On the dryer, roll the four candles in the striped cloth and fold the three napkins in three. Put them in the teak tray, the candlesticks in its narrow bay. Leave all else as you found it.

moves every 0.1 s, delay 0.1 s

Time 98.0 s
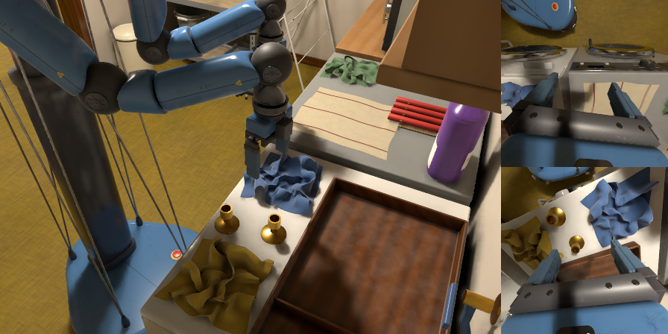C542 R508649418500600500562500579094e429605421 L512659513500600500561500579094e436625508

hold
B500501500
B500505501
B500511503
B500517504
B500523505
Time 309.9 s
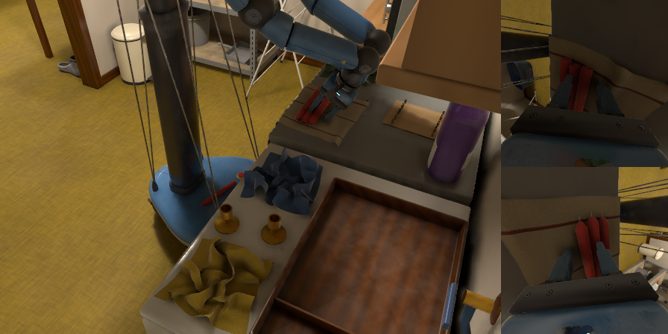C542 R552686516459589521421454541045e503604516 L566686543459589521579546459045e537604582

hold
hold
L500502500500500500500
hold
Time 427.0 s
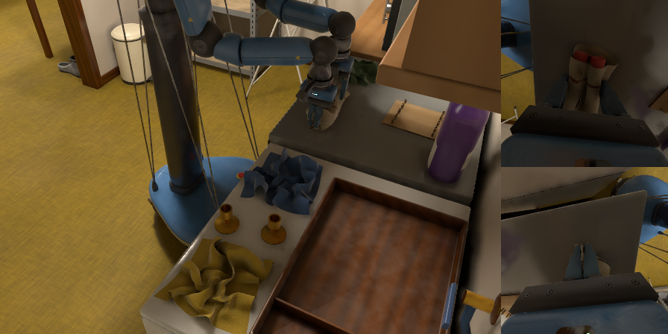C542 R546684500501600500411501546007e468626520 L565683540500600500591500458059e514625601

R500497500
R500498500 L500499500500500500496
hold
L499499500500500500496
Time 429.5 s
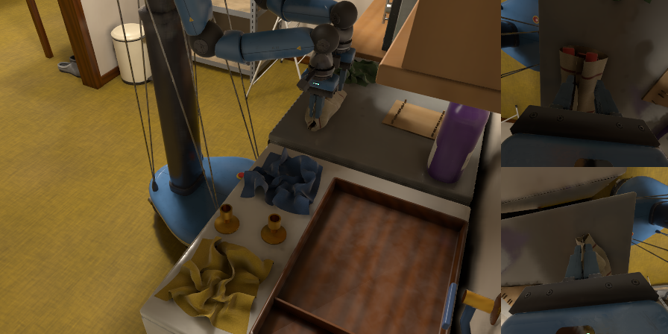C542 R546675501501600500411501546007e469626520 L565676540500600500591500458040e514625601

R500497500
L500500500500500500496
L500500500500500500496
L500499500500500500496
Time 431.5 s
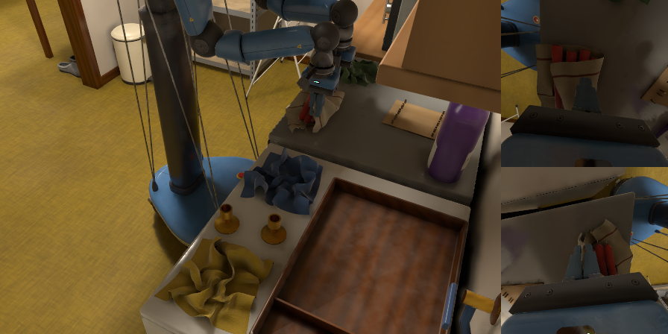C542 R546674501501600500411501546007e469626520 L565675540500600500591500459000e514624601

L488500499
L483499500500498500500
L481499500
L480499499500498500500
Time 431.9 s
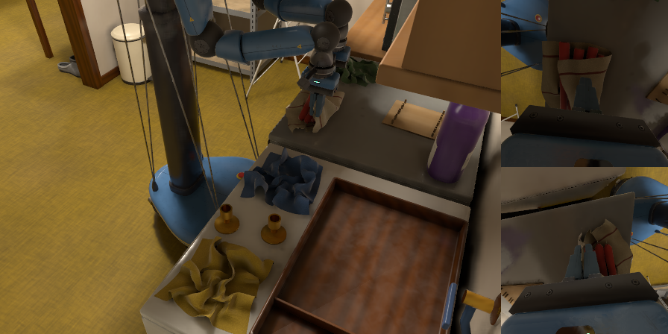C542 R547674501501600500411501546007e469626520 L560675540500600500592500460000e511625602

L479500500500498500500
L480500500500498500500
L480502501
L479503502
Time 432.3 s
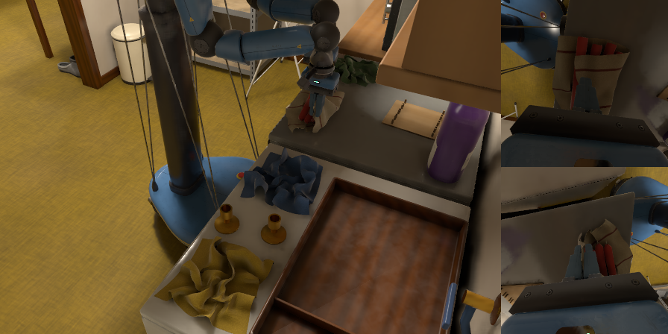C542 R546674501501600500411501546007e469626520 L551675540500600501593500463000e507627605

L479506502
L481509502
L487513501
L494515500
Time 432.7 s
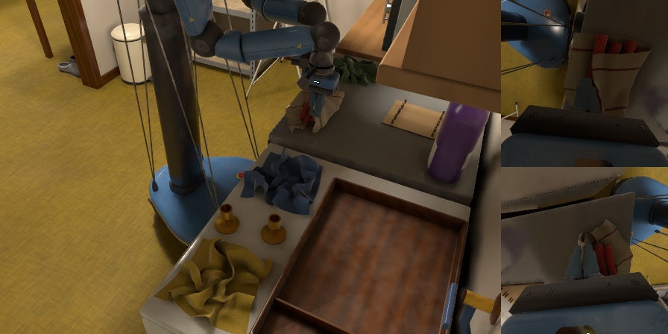C542 R546674501501600500411501546007e469626520 L542677540500600501593500463000e503628609

L498516499
L499516499
L499513500
L500509500
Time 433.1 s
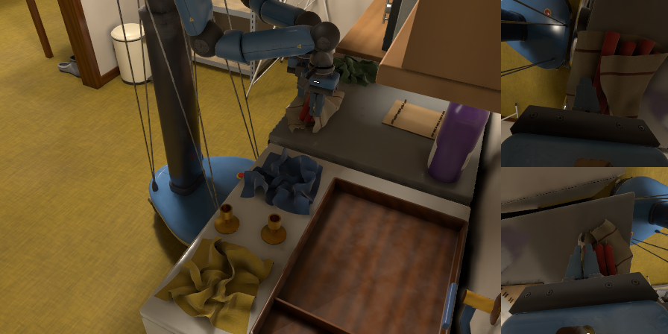C542 R546674501501600500411501546007e469626520 L541684540500600501593500463000e503628610

L500505500
L500502500
hold
hold
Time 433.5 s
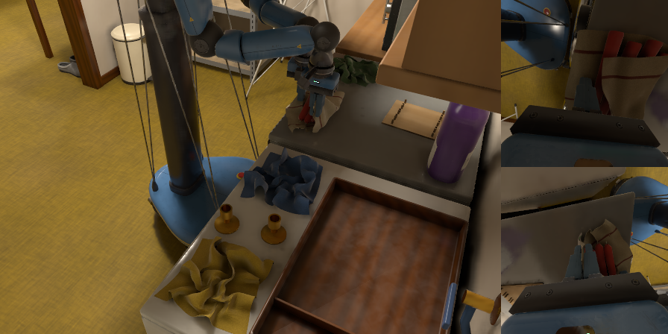C542 R546674501501600500411501546007e469626520 L540687540500600501593500463000e503628610

R501500499 L501499499
R503499498 L502499499
R505499497 L504500498
R506500496 L506500498
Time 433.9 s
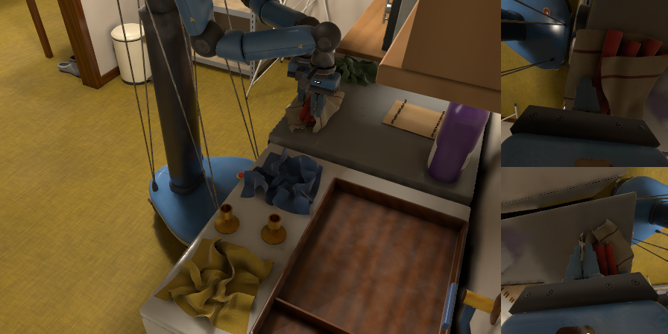C542 R547674500501600500411501546007e470626520 L541687540500600501593500463000e503628610

R507500496 L507500497
R508499496 L506500497
R508499496 L506499497
R508499496 L506500498
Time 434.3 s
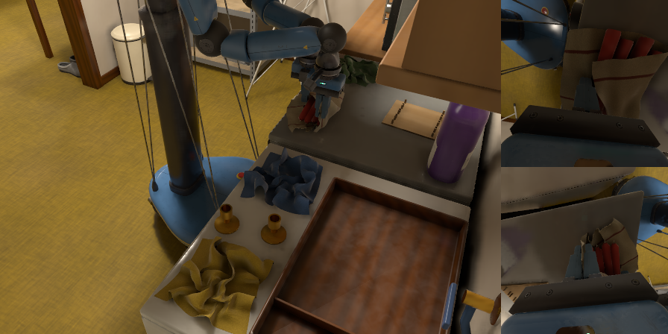C542 R551674498501600500411500546007e473625519 L544687538500600501593500463000e504627608

R508499495 L506500498
R508499495 L507500497
R508500495 L507499496
R508500495 L507499497
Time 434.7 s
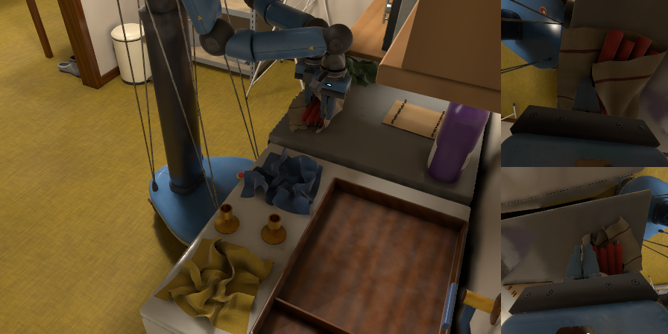C542 R554674496501600500411501546007e477624517 L547687537500600501593500463000e506627606

R507499496 L506500497
R507499496 L506500497
R507499496 L506500498
R506499497 L505500498
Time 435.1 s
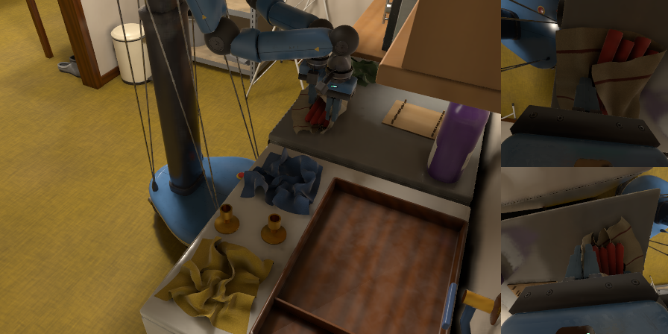C542 R557674494501600500411501546007e480622516 L550687536500600501593500463000e507626604

R504499498 L504500498
R503499498
R502500499500500501500
hold
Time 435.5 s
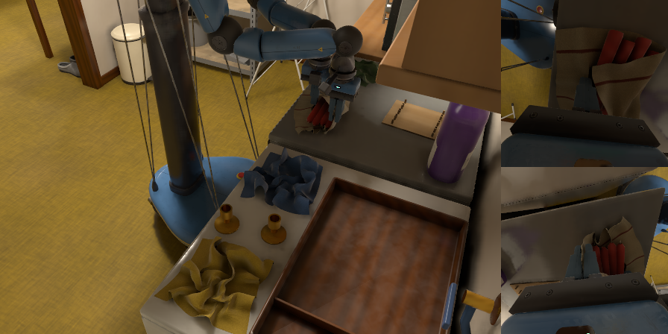C542 R559674493500600500411500546007e482621515 L551687535500600501593500463000e508626603

hold
hold
R501500499 L500499500
R504501497 L500498500
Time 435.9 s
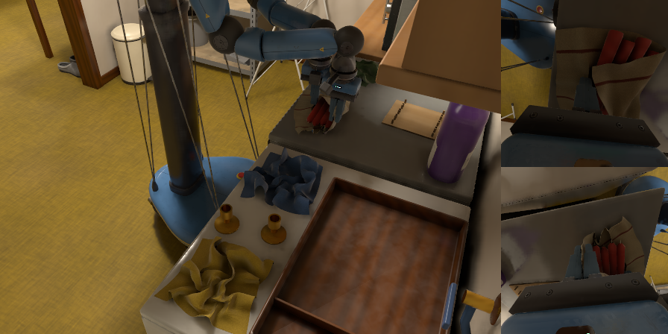C542 R559674493500600500411500546007e483621515 L551687535500600501593500463000e508626603

R507502495 L499497500
R508503494 L499497500
R509503493 L499497500
R509504493 L498497500
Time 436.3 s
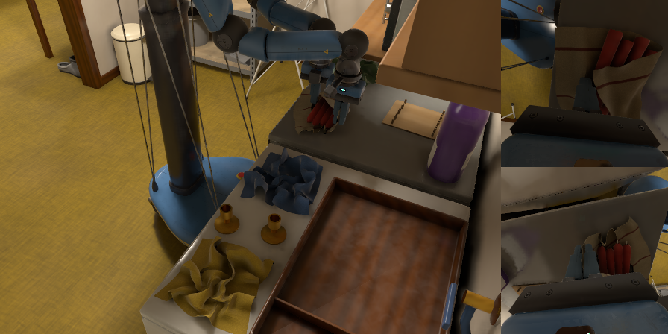C542 R562675491500600500411500546007e486620514 L551686535500600500593500463000e508626603

R509504493 L498497500
R508505493 L499497499
R508506494 L499497499
R508506494 L499496499
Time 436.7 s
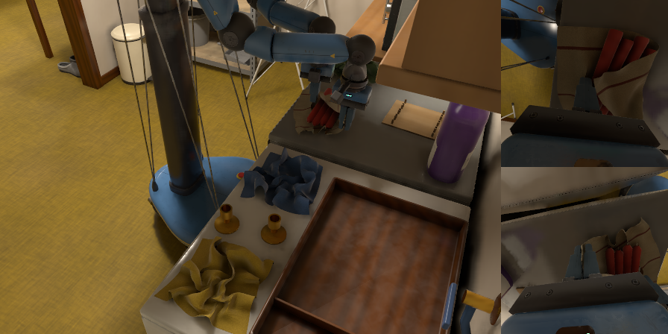C542 R566677488500600500411499546007e490617512 L550685535500600501593500463000e508626603

R508507494 L499496499
R507508494 L499497499
R506509495 L499497498
R506509495 L499497498
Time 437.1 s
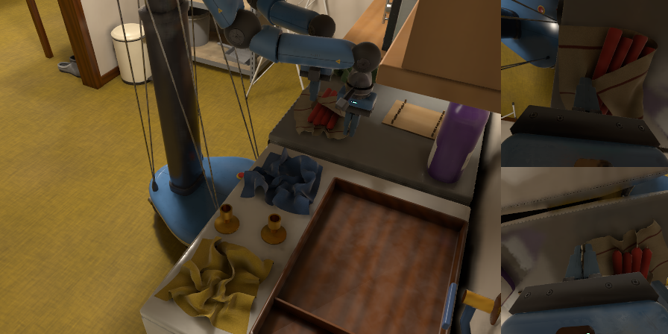C542 R569681485499600500411499546007e494615510 L550683535500600501593500463000e508626603

R505509495 L500497499
R505508496 L500498499
R504505497 L500498499
R502503498
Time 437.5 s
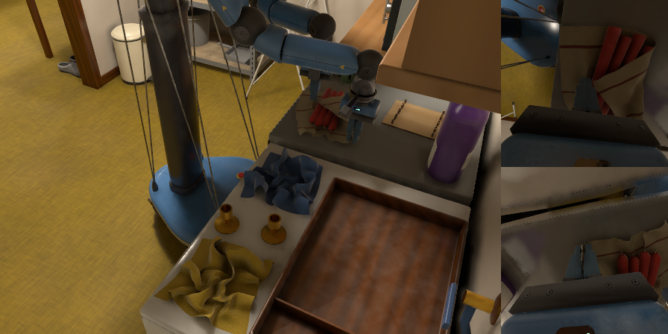C542 R572684483500600500411500546007e497612509 L550682534500600501593500463000e508626602

R501501499
R500500500
hold
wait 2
L502497500500500500534
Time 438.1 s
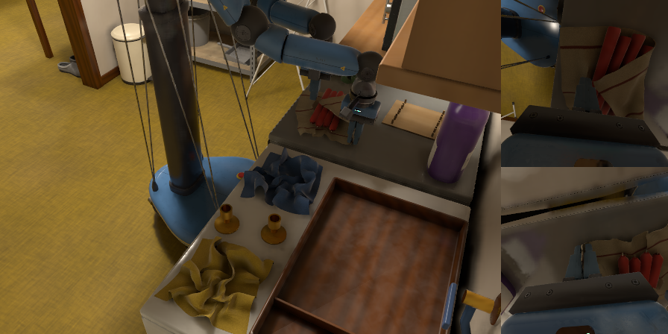C542 R572685483500600500411500546007e498611508 L550682534500600501593500463000e508626602

L504495500500501500500
L507494499499503500500
L510494498500504500500
L513496497500504500500
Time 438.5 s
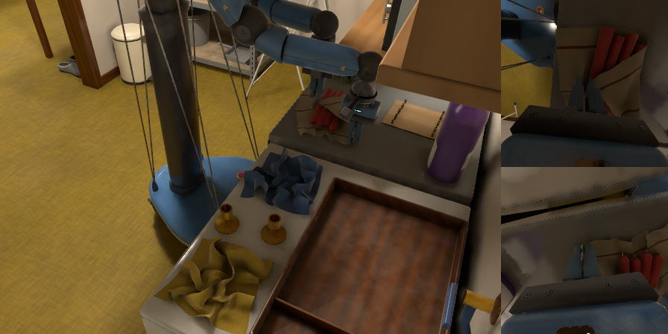C542 R572685483500600500411500546007e498611508 L552680534500600500592500460018e509626601

L514499496500503500500
L514501494500503500500
L514502494500503500500
L510503496500502500500
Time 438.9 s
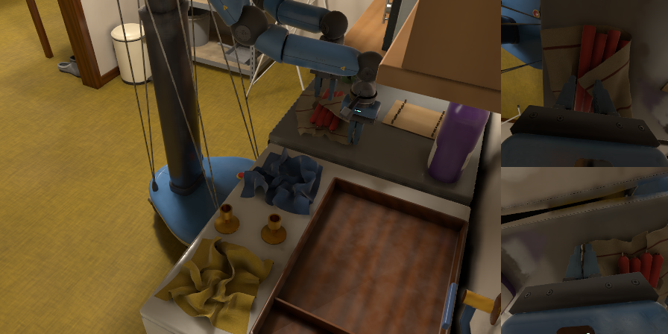C542 R572685483500600500411500546007e498611508 L558680531500600500590500456034e512624598

L505504498500502500500
L502507499
L500509500
L499509500
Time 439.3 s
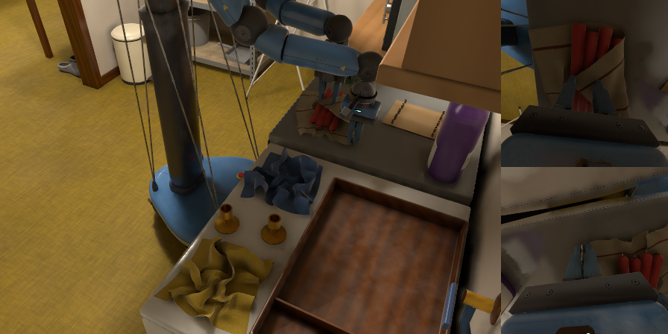C542 R572685483500600500411500546007e498611508 L560683531500600500589500454034e515623596

L500506500
L500503500
hold
hold
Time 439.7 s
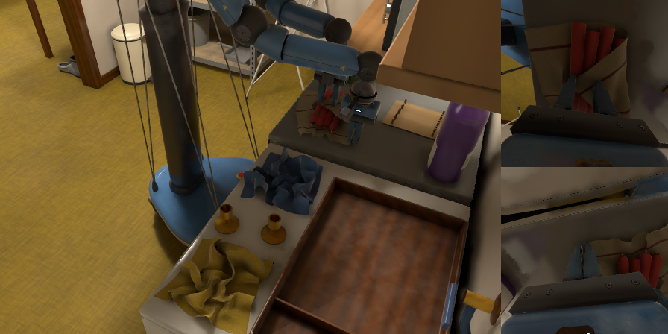C542 R572685483500600500411500546007e498611508 L560684530500600500589500454034e515623596

hold
L499502500500500500497
L499502501
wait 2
L499502501500500500497
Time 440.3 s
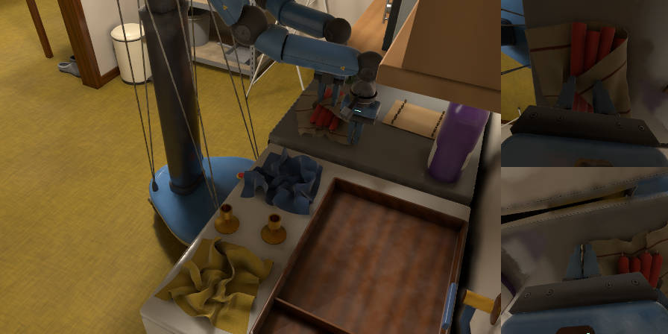C542 R572685483500600500411500546007e498611508 L560684531500600500589500454031e514623596

hold
L500502500500500500497
hold
L500502500500500500497
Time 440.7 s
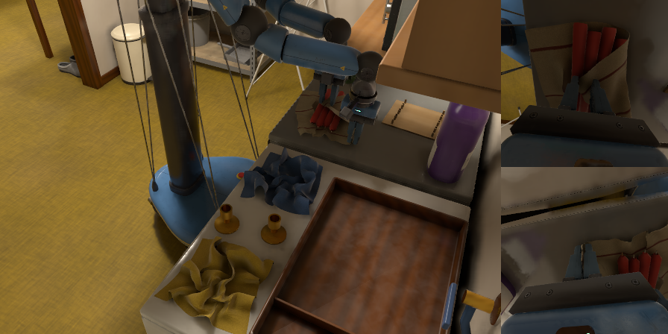C542 R572685483500600500411500546007e498611508 L560684531500600500589500454025e514623596

hold
L499502501501500500497
hold
L499502501500500500497
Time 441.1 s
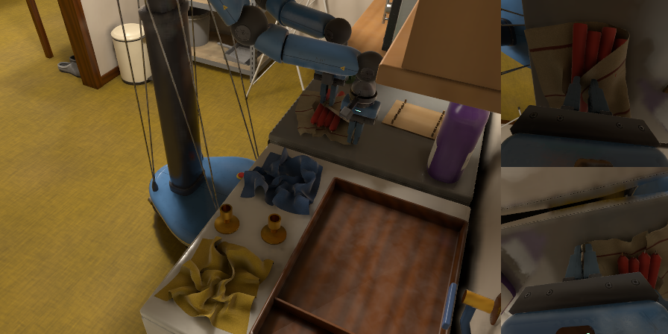C542 R572685483500600500411500546007e498611508 L560684531500600500589500454019e514623596

hold
R500500500 L499502500500500500497
hold
L500502501500500500497
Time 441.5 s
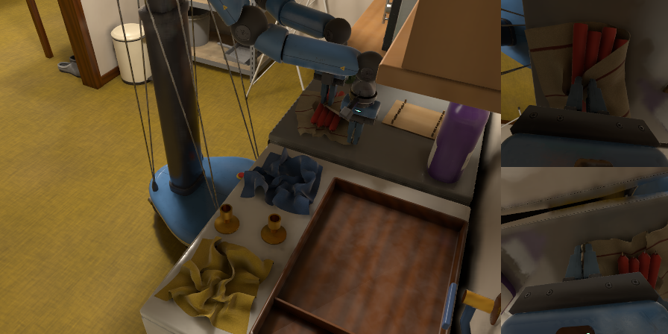C542 R572685483500600500411500546007e498611508 L560684531500600500589500454013e514623596

hold
L499502501500500500497
hold
L499502501501500500497
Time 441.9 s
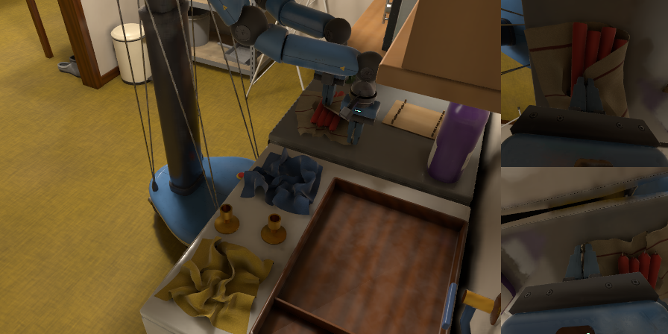C542 R572686483500600500411500546007e498612508 L560684530500600499589500454005e514623596

hold
hold
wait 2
L499502501500500500508
hold
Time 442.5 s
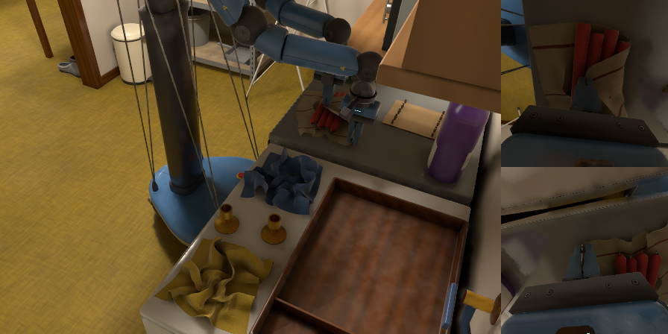C542 R572686483500600500411500546007e498612508 L560684530500600500589500454002e514623596

L498502502
hold
L498502502
L498502502501500501500
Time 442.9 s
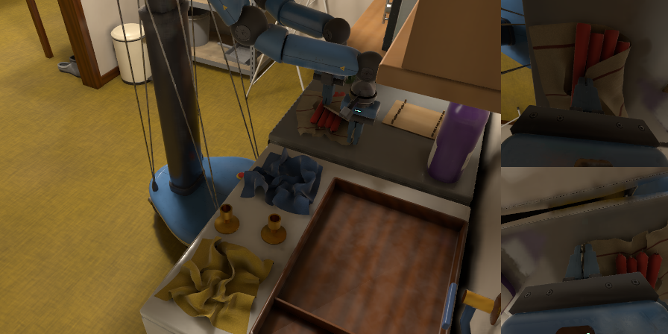C542 R572686483500600500411500546007e498612508 L560684531501600499589499454002e514623596

hold
L498502502
hold
L497502502
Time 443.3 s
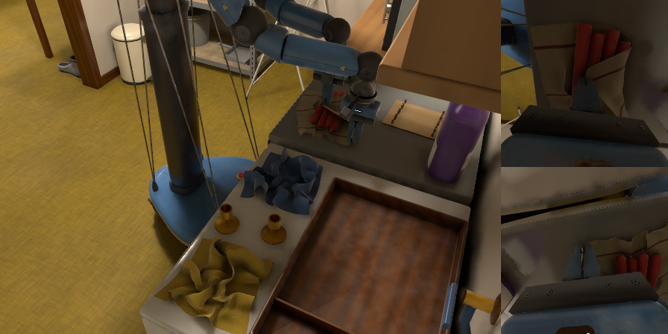C542 R572686483500600500411500546007e498612508 L560684531500600500589500454002e514623596

hold
hold
L498502502
hold
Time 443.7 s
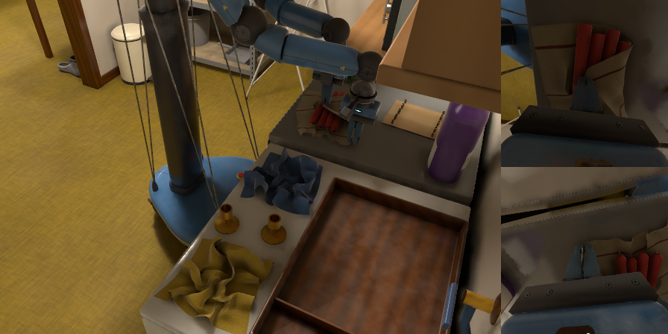C542 R572686483500600500411500546007e498612508 L559684531500600500589500454002e514623597

L498502502
hold
L498502502
hold
hold
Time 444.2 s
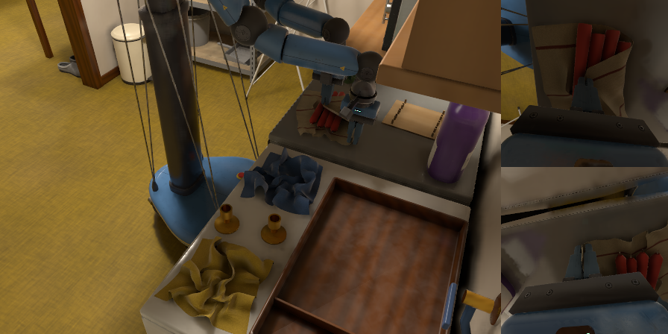C542 R572686483500600500411500546007e498612508 L559684531500600500589500454003e514624597

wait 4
L499501501501500500504
L500501501
L500500501
L501499501
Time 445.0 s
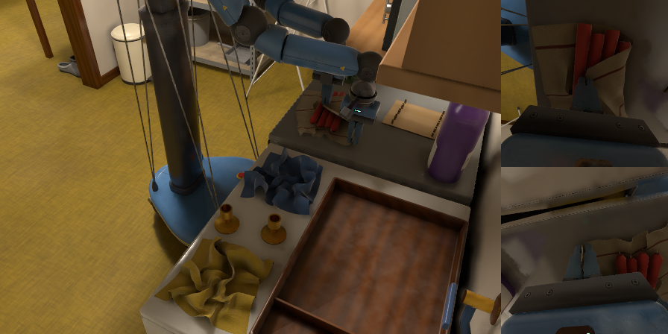C542 R572686483500600500411500546007e498612508 L559684531500600500589500454002e514623597

L501497501
L501496501
L501495501
L500494501
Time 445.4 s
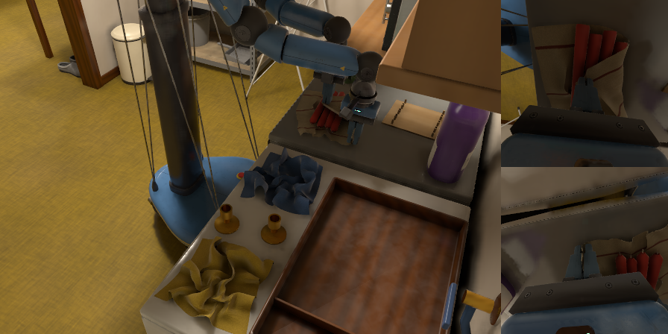C542 R572686483500600500411500546007e498612508 L560683531500600500589500454002e514623596

L500494501
L500494501
L500495501
L500497501
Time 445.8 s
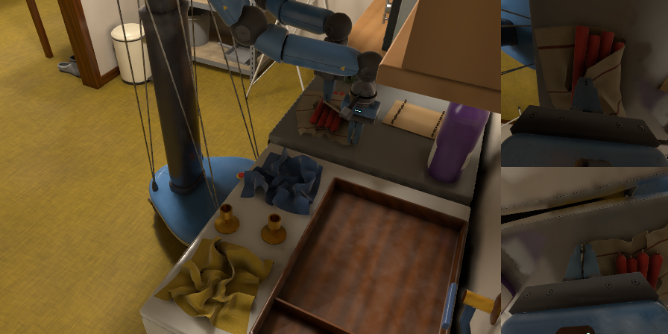C542 R572686483500600500411500546007e498612508 L560681531500600500589500454002e514623596

hold
hold
hold
hold
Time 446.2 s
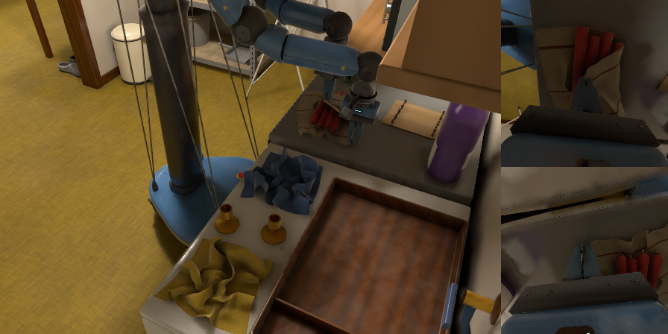C542 R572686483500600500411500546007e498612508 L560680531500600500589500454002e514623596

L502495500500499500500
L505490500500497500500
L508485501500494500500
L510482501500493500500
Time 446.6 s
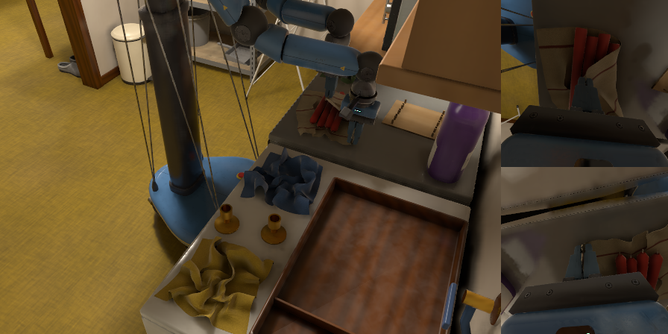C542 R572686483500600500411500546007e498612508 L561678531500600500590500456002e515623596

L513482501500492500500
L515484500500492500500
L516488500500492500500
L516493500500491500500
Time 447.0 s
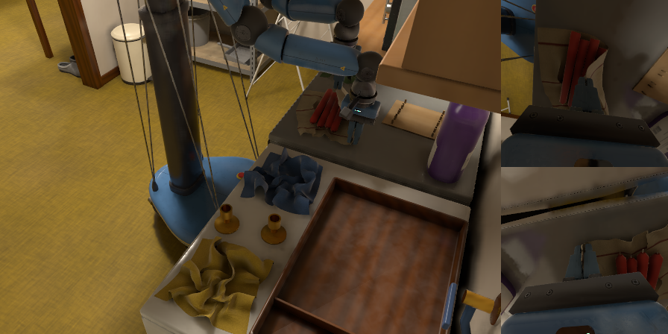C542 R572685483500600500411500546007e498612508 L568670531500600500595500468002e518622594

L518497500500490500500
L519500500500490500500
L521502500500490500500
L522503500500490500500
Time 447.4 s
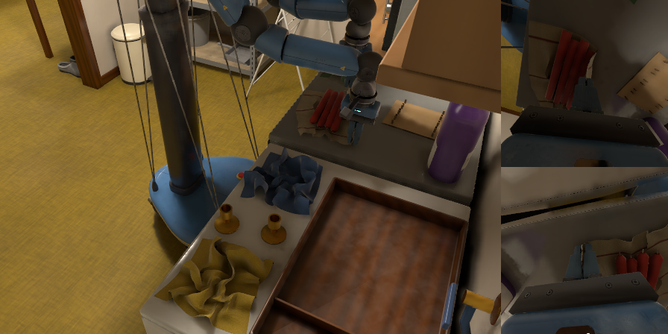C542 R572685483500600500411500546007e498612508 L576669531500600500598500482002e523619591

L522503499500490499500
L521504500500490499500
L520505500500491500500
L518505499500491500500
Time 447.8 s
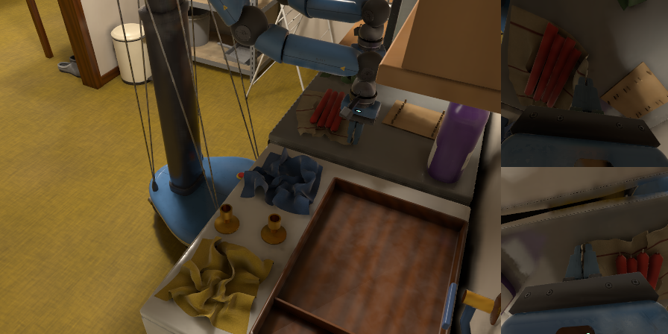C542 R572686483500600500411500546007e498612508 L585671531500600500600500498002e529616588

L517508499500492500500
L516512499500493500500
L515515499500493499500
L514517499500493499500
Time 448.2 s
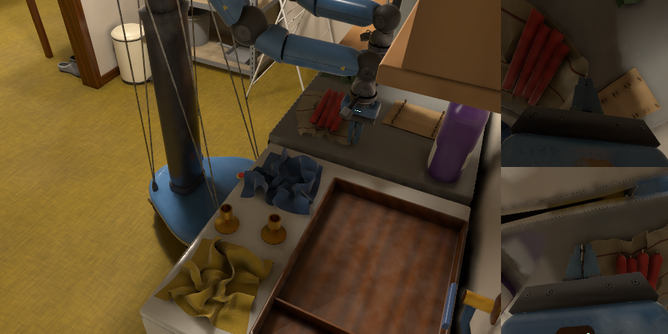C542 R572686483500600500411500546007e498612508 L593675531499600500600501509002e535612585

L513517500500494500500
L512517501500494500500
L511517501500495499500
L509515501501496499500
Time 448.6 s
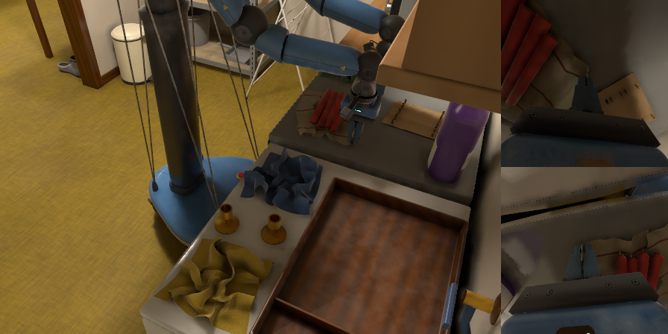C542 R572686483500600500411500546007e498611508 L598683530499600500598501518002e540608583

L506511502501497499500
L504507503
hold
L502502504
